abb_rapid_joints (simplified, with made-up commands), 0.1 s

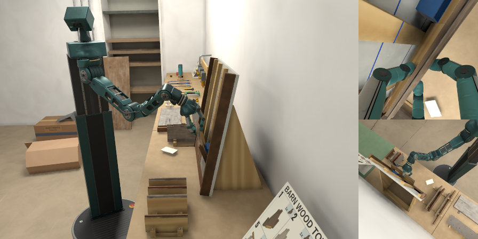R joints -32 52 76 27 -73 153, 591 404 1092, 19 30 -94, -40 -85 -35, 29, tips 0 -15 155, 24 14 152, -23 13 152. Torso joints 698. Base. Camera 1666 -202 1589, -85 40 -34, 43 90 -2
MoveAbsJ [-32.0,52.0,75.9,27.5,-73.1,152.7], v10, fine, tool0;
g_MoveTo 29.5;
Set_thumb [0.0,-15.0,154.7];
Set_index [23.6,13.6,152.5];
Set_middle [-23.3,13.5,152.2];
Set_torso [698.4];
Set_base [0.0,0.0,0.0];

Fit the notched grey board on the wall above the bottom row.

MoveAbsJ [-31.7,51.3,76.6,28.4,-72.2,152.5], v40, fine, tool0;
g_MoveTo 28.6;
Set_thumb [0.0,-15.7,155.3];
Set_index [23.6,14.1,152.5];
Set_base [0.2,0.0,0.0];
